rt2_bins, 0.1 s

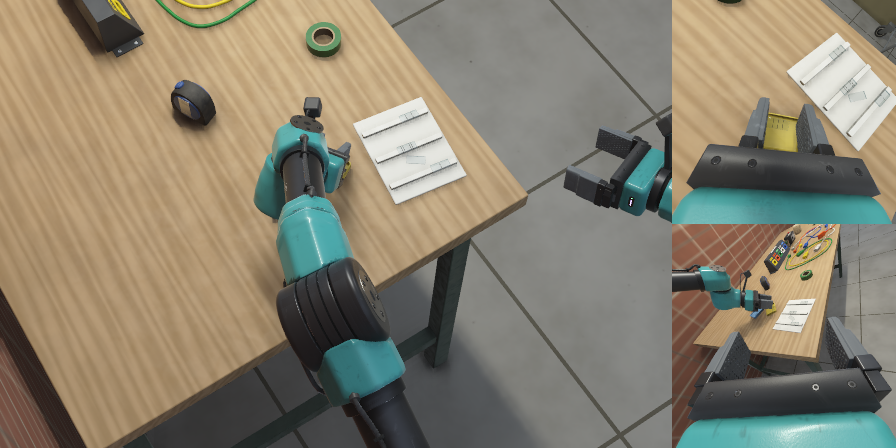R 535 -273 201, 88 44 -17, 39 -88 -26, 94. L 822 1 45, 44 -65 -62, -82 -58 1, 36. Camera 0 426 1617, 40 -21 -89, -50 -87 -2

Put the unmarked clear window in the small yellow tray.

0 128 128 128 128 128 128 0 126 125 132 126 129 142 151
